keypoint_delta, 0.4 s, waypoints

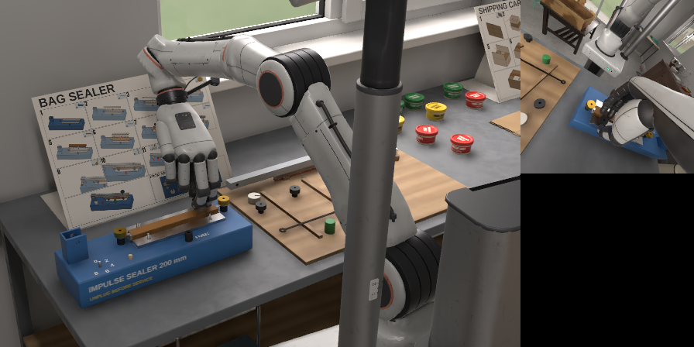R -124 783 1391, -1 100 0, 44 0 -90, 25, tips 21 43 177, 34 90 178, 9 90 178, -14 57 93, -30 56 84. Base. Camera 887, 0 47 88, 100 -1 0

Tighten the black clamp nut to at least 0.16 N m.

R497501499475499474530499523t499500500i500500500m500501500r500500500l500500501 B500500500
